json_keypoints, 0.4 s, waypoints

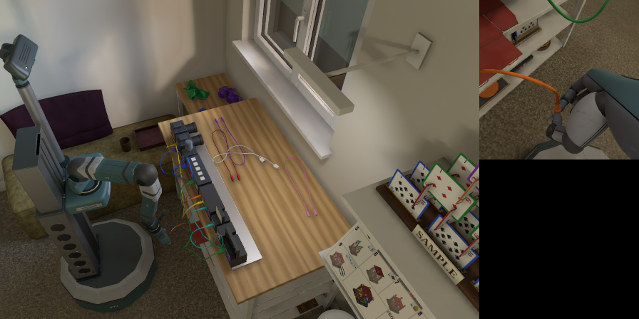R 370 -149 521, 10 46 -88, 28 -87 -41, 0, tips 18 36 107, 19 57 109, 6 45 63. Base. Camera 392 -1234 2351, 21 63 -75, 96 -28 4
{"arm": {"points": [356.9, -204.2, 627.1, 366.7, -140.8, 525.2, 372.4, -158.2, 516.9], "thumb": [17.8, 35.5, 106.7], "index": [18.6, 56.5, 108.6], "middle": [6.4, 44.8, 62.8]}, "base": [0.0, 0.0, 0.000]}

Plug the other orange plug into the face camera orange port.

{"arm": {"points": [356.9, -204.5, 660.3, 366.8, -140.9, 558.6, 372.5, -158.2, 550.3], "thumb": [20.5, 57.1, 92.1], "index": [23.4, 35.6, 92.4], "middle": [6.3, 45.0, 63.4]}, "base": [0.2, 0.0, 0.000]}
